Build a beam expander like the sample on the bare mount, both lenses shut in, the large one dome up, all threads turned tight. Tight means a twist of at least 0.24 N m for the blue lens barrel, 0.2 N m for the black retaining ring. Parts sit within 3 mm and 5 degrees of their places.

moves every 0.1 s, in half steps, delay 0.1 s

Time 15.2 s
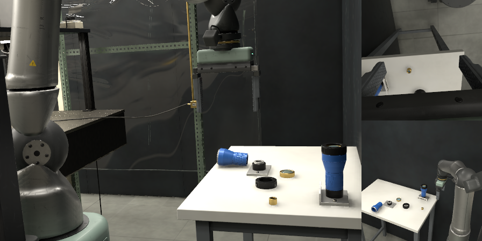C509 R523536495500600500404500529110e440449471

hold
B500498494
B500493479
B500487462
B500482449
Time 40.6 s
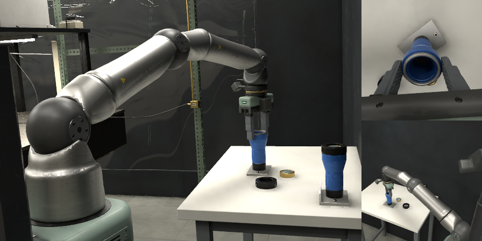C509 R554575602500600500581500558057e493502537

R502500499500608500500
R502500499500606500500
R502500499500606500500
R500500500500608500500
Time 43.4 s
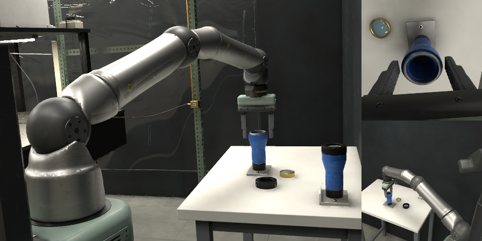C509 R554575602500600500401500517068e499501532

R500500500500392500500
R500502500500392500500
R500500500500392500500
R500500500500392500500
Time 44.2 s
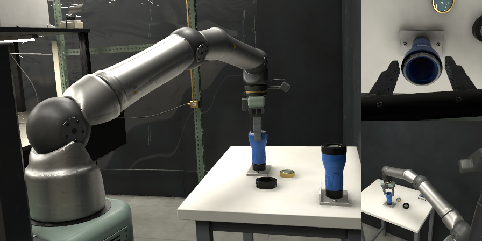C509 R554575602500600500481500402068e503502529

R500500500500392500500
R498500501500392500500
R500500500500416500500
R502500499500460500500
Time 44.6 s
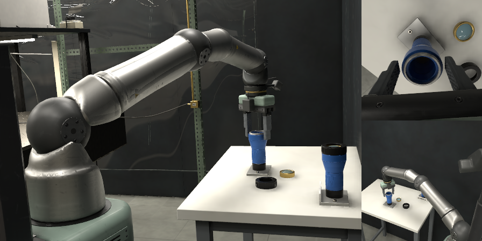C509 R554575602500600499566500425068e505503528

hold
hold
hold
R500500500501500502483
hold
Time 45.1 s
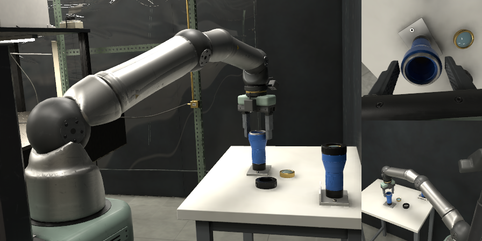C509 R554575602500600499573500431068e505503527

hold
hold
R500500500500524500500
R500500500500568500500
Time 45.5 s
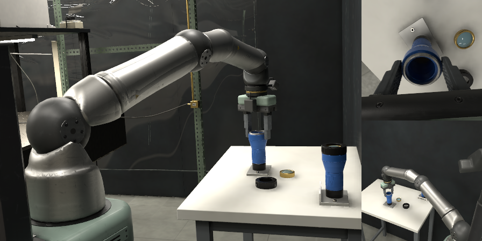C509 R554575602499600500573500432057e505504527

R500500500500598500490
R500500500500606500500
R500500500499608498500
R500500500499608498500
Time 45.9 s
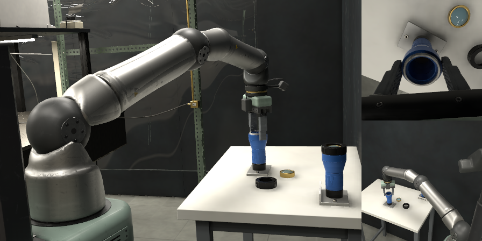C509 R554575602499600500517500402057e504503528

R500500500500608500500
R500500500500608500500
R501500502500608500500
R501500502500608500500
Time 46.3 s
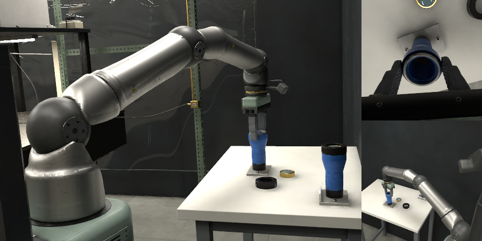C509 R554575602500600500439500420057e502501530

R501500502500608500500
R501498502500606500500
R501498502500606500500
R501498502500608500500
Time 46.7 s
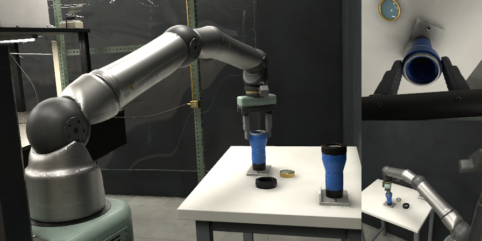C509 R554575602500600500401500490057e499501531

R501498502500608500500
R501498502500608500500
R501498502500608500500
R501498502500608500500
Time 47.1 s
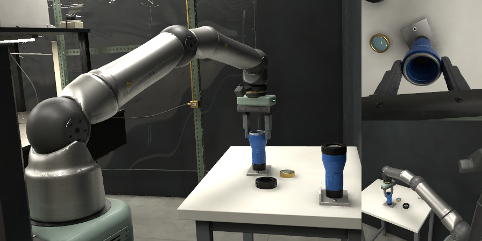C509 R554575602500600500425500566057e497501533

R503498501500608500500
R503498501500608500500
R503498501500608500500
R503498501500606500500
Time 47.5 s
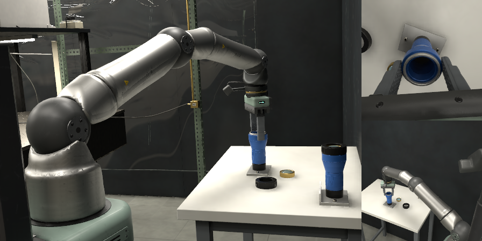C509 R554575602500600500487500599057e495501535

R503498501499606498500
R503498501499608498500
R503498501500608500500
R502498499500608500500
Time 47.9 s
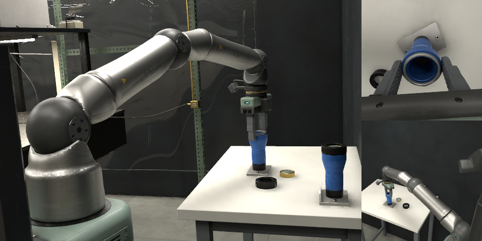C509 R554575602500600500563500578057e493502537

R502498499500608500500
R502498499500608500500
R502498499500608500500
R502498499500608500500
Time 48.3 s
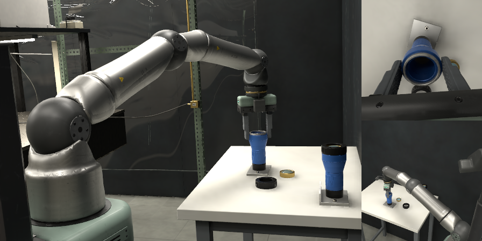C509 R554575602500600500600500496057e491503539

R500498500500582500511
R500498500498540501500
hold
hold
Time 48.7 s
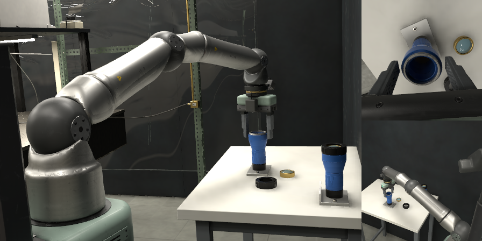C509 R554575602500600500581500442068e490504540

R500500500500474500500
R500500500500432500500
R500500500500402500500
R500498500500392500500
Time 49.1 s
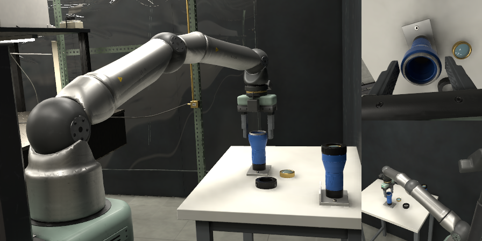C509 R554575602500600500593500462068e491504539

R500500500500392500500
R500500500500392500500
R500500500500392500500
R500500500500394500500
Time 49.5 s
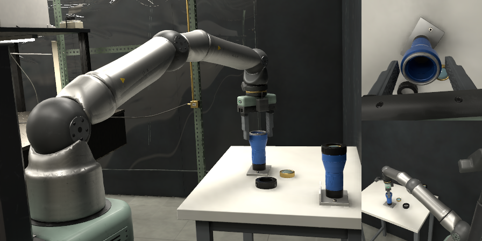C509 R554575602500600499591500542068e492503538

R500500500500394500500
R500500500500392500500
R500500500500392500500
R502500499500394500500
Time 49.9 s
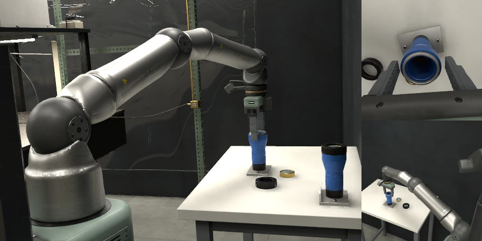C509 R554575602501600500531500595068e494502536

R500500500500392500500
R499500498498392501500
R499500498498394501500
R500502500500394500500
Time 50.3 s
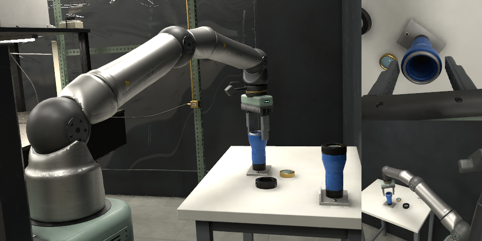C509 R554575602500600500452500588068e496501534

R500500500500392500500
R500500500500392500500
R500500500500392500500
R500500500500392500500
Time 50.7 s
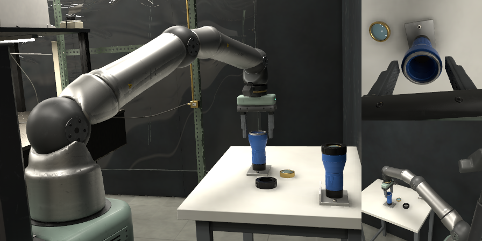C509 R554575602500600500406500534068e498501532

R500500500500394500500
R500502500500394500500
R500500500500392500500
R498500501500392500500
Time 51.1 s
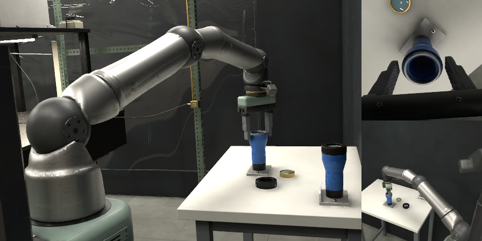C509 R555575602500600500416500446068e501501530

R500500500500392500500
R500500500500394500500
R500500500500394500500
R500500500500392500500
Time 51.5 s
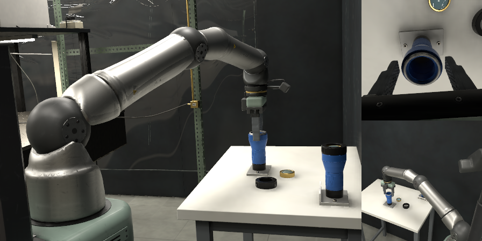C509 R554575602500600500482500402068e503502529

R500500500500392500500
R500500500500392500500
R500500500500418500500
R500500500500462500500
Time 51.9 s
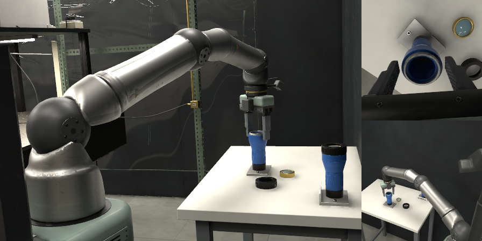C509 R554575602500600500560500420068e505503527

R500500500500490500500
R500500500
hold
R498500501500502500482
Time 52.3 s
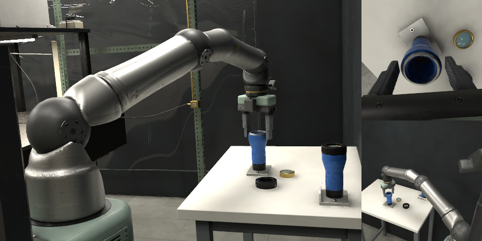C509 R554575602500600500573500432068e505503527

hold
hold
hold
R501500502500524500500
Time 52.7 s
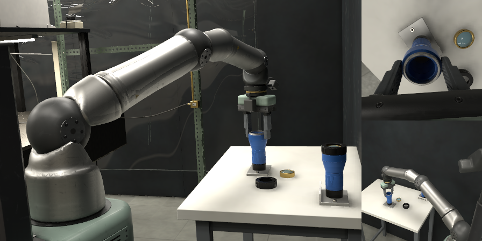C509 R554575602500600500573500431057e505503527

R501500502500568500492
R500500500500598500500
R500500500502606499500
R500500500500608500500
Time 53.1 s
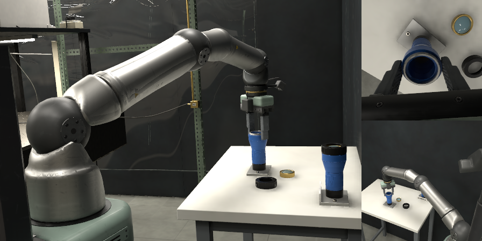C509 R554575602500600500537500407057e504503528

R500500500500608500500
R501500502500608500500
R501500502500608500500
R501500502500606500500
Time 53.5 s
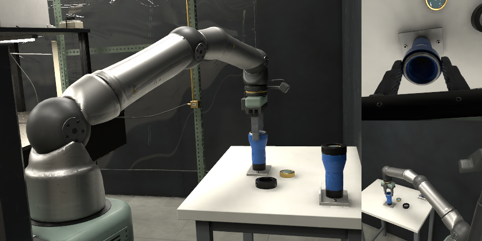C509 R554575602500600500457500410057e502502529

R501500502500606500500
R501500502500608500500
R501500502500608500500
R501500502500608500500
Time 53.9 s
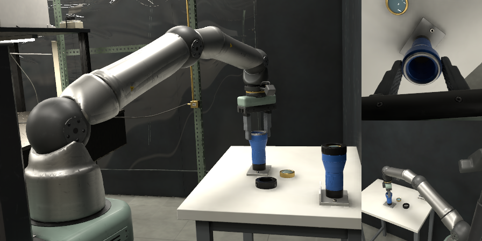C509 R554575602500600500405500470057e500501531

R501500502500608500500
R501500502500608500500
R500500500500608500500
R500500500500608500500
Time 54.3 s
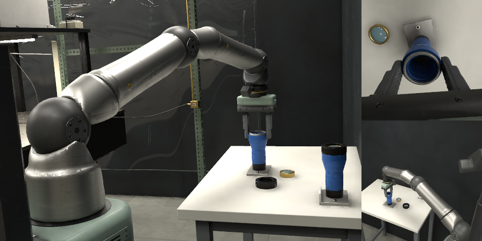C509 R554575602500600500413500549057e498501533

R500500500500608500500
R500500500500608500500
R500498500500606500500
R500498500500608500500
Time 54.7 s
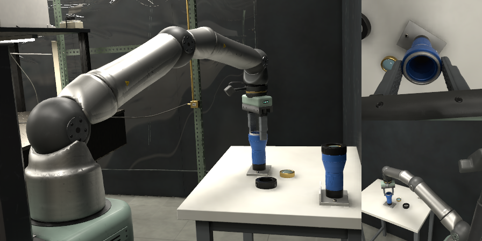C509 R554575602500600500477500597057e495501535

R500498500500608500500
R500498500500608500500
R500498500500608500500
R501498502500606500500
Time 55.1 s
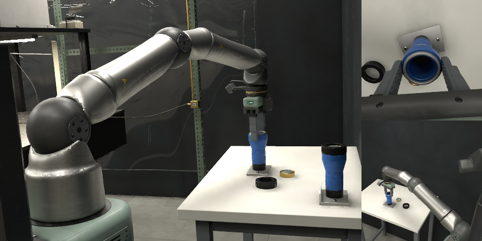C509 R554575602500600500555500583057e493501536

R501498502500606500500
R501498502500608500500
R501498502500608500500
R501498502500608500500
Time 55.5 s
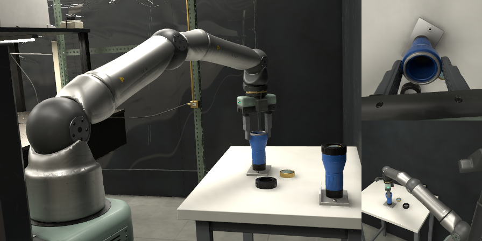C509 R554575602500600500599500517057e491502538

R501498502500608500500
R501498502500582500511
R501498502500538500500
hold
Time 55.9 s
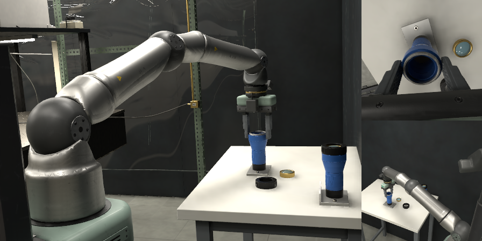C509 R554575602500600500584500445068e489503540

hold
R502500499500480500500
R500500500500442500500
R500500500500414500500
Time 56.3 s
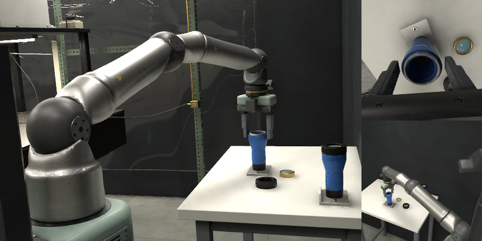C509 R554575602500600500585500447068e490504540

R500500500500406500500
R500500500500406500500
R500500500500406500500
R499500498500428500500
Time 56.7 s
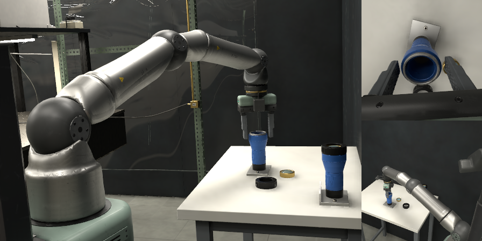C509 R555575602500600500599500512068e491503538

R500500500500466500500
R500500500
hold
hold
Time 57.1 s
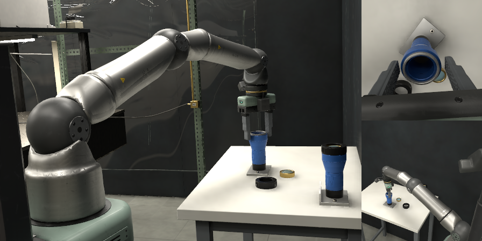C509 R554575602500600500590500544068e492502537

R500500500500502500483
hold
hold
R500500500500500500500
